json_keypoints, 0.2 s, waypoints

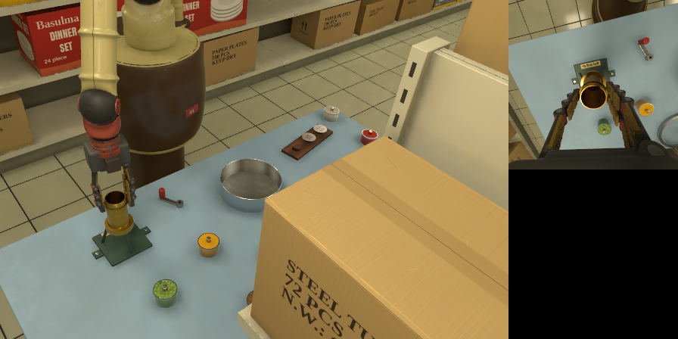R 341 -457 162, 0 0 -100, 42 91 0, 56. Base. Camera 1043 -973 977, -39 66 -64, 82 57 8
{"arm": {"points": [340.5, -457.3, 281.9, 324.6, -491.9, 161.9, 356.7, -422.7, 161.9]}, "base": [0.0, 0.0, 0.000]}

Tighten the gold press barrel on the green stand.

{"arm": {"points": [339.9, -458.0, 282.3, 312.0, -478.6, 162.3, 367.8, -437.1, 162.3]}, "base": [0.2, 0.3, 0.000]}
